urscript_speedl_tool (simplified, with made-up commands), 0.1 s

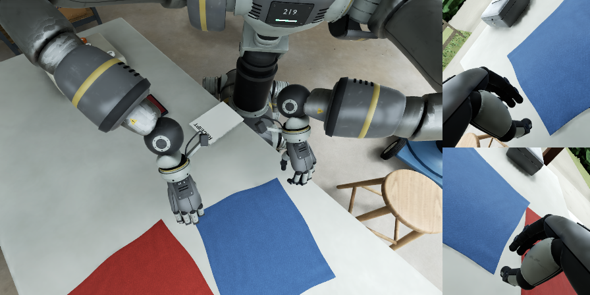R -45 512 132, -1 100 1, 40 1 -92, 25, tips 13 22 104, 18 58 105, 3 62 105, -10 62 102, -23 67 92. L 201 513 221, 0 100 0, -40 0 92, 25, tips 13 -23 104, 18 -59 105, 3 -62 105, -10 -62 102, -23 -66 92. Camera 595, 4 87 50, 100 -4 0

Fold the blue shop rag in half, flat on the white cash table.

right: speedl(in_tool([0.023, 0.034, 0.083, 0.00, 0.00, 0.00]), a=5)
right: rq_move(159)
right: set_thumb([-0.007, -0.032, 0.003])
right: set_index([0.000, 0.019, 0.005])
right: set_middle([0.000, 0.000, 0.000])
right: set_ring([0.000, 0.000, 0.000])
right: set_little([-0.001, -0.022, 0.000])
left: speedl(in_tool([0.008, 0.001, 0.078, 0.00, 0.00, 0.00]), a=5)
left: rq_move(162)
left: set_thumb([-0.007, 0.027, 0.011])
left: set_index([0.000, -0.009, 0.008])
left: set_middle([0.000, 0.011, 0.005])
left: set_ring([0.000, 0.000, 0.000])
left: set_little([0.000, 0.014, 0.000])
